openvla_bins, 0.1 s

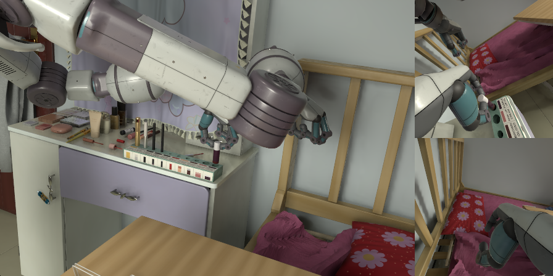R 291 11 1227, 9 87 49, 68 30 -67, 18, tips 24 32 134, 26 85 135, 9 54 93. L 35 32 1316, -6 94 33, -94 -16 29, 6, tips 24 -38 133, 27 -73 135, 9 -56 78. Base. Camera 551, 8 -94 -33

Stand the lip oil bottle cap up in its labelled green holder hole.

128 128 128 128 128 128 39 128 128 128 128 128 128 128 128 128 127 129 128 126 128 127 0 128 128 128 128 128 128 128 128 128 128 128 128
